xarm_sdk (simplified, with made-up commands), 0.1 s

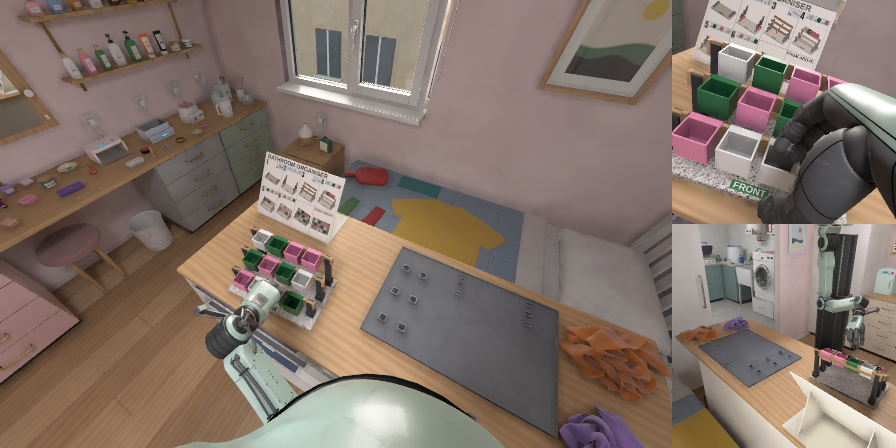R 382 392 166, 16 33 -93, 98 -16 11, 51, tips 19 22 149, 31 91 150, 8 91 150, -13 48 80. Base. Camera 104 28 934, 64 24 -73, 35 -94 0
arm.set_servo_cartesian([381.5, 391.5, 165.7, 173.3, -20.6, 82.9])
arm.set_gripper_position(373)
arm.move_thumb(19.4, 21.8, 148.8)
arm.move_index(30.7, 91.2, 149.8)
arm.move_middle(8.1, 91.5, 150.1)
arm.move_ring(-13.3, 48.4, 79.7)
base.move(0.0, 0.0, 0.0)

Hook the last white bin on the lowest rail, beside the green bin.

arm.set_servo_cartesian([372.2, 392.7, 169.7, 173.6, -20.5, 82.9])
arm.set_gripper_position(438)
arm.move_thumb(19.4, 16.7, 148.8)
arm.move_index(30.6, 95.8, 149.8)
arm.move_middle(8.0, 95.4, 150.1)
arm.move_ring(-13.3, 48.4, 79.9)
